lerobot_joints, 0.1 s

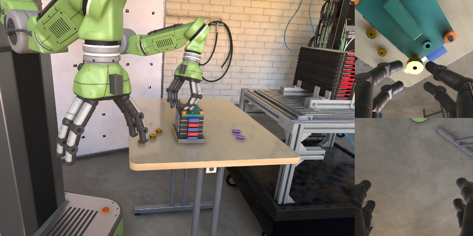R joints 34 -20 74 56 124 142 38, 411 -423 885, 0 0 -100, 61 79 0, 126, tips 18 -74 147, 18 74 147, -18 74 147, -18 -74 147. L joints -15 3 41 63 70 -139 -132, 490 15 838, -12 -26 -96, 91 -42 0, 34, tips 18 25 147, 18 -25 146, -18 -24 146, -18 24 146. Torso joints 707. Base. Camera 606 -847 1099, -14 93 -33, 98 17 5
{"right_j1.pos": 34.4, "right_j2.pos": -20.1, "right_j3.pos": 73.9, "right_j4.pos": 56.5, "right_j5.pos": 124.3, "right_j6.pos": 142.3, "right_j7.pos": 37.8, "right_grip.pos": 100, "right_thumb_x.pos": 18.4, "right_thumb_y.pos": -73.8, "right_thumb_z.pos": 146.7, "right_index_x.pos": 18.4, "right_index_y.pos": 73.7, "right_index_z.pos": 146.7, "right_middle_x.pos": -18.4, "right_middle_y.pos": 73.7, "right_middle_z.pos": 146.7, "right_ring_x.pos": -18.4, "right_ring_y.pos": -73.7, "right_ring_z.pos": 146.7, "left_j1.pos": -15.0, "left_j2.pos": 2.6, "left_j3.pos": 40.6, "left_j4.pos": 63.3, "left_j5.pos": 70.2, "left_j6.pos": -138.8, "left_j7.pos": -131.5, "left_grip.pos": 27, "left_thumb_x.pos": 18.2, "left_thumb_y.pos": 24.6, "left_thumb_z.pos": 146.9, "left_index_x.pos": 18.4, "left_index_y.pos": -24.9, "left_index_z.pos": 146.5, "left_middle_x.pos": -18.4, "left_middle_y.pos": -24.2, "left_middle_z.pos": 146.5, "left_ring_x.pos": -18.4, "left_ring_y.pos": 23.9, "left_ring_z.pos": 146.1, "t1.pos": 707.5, "forward.pos": 0.0, "left.pos": 0.0, "turn_left.pos": 0.0}

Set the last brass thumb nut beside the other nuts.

{"right_j1.pos": 34.4, "right_j2.pos": -20.2, "right_j3.pos": 74.0, "right_j4.pos": 56.5, "right_j5.pos": 124.2, "right_j6.pos": 142.4, "right_j7.pos": 37.7, "right_grip.pos": 100, "right_thumb_x.pos": 18.4, "right_thumb_y.pos": -73.8, "right_thumb_z.pos": 146.7, "right_index_x.pos": 18.4, "right_index_y.pos": 73.6, "right_index_z.pos": 146.7, "right_middle_x.pos": -18.4, "right_middle_y.pos": 73.6, "right_middle_z.pos": 146.7, "right_ring_x.pos": -18.4, "right_ring_y.pos": -73.6, "right_ring_z.pos": 146.7, "left_j1.pos": -15.7, "left_j2.pos": 6.9, "left_j3.pos": 39.2, "left_j4.pos": 58.9, "left_j5.pos": 74.5, "left_j6.pos": -146.3, "left_j7.pos": -144.2, "left_grip.pos": 27, "left_thumb_x.pos": 18.2, "left_thumb_y.pos": 24.5, "left_thumb_z.pos": 147.0, "left_index_x.pos": 18.4, "left_index_y.pos": -24.9, "left_index_z.pos": 146.5, "left_middle_x.pos": -18.4, "left_middle_y.pos": -23.5, "left_middle_z.pos": 146.9, "left_ring_x.pos": -18.4, "left_ring_y.pos": 23.9, "left_ring_z.pos": 146.1, "t1.pos": 707.5, "forward.pos": 0.1, "left.pos": 0.1, "turn_left.pos": 0.0}
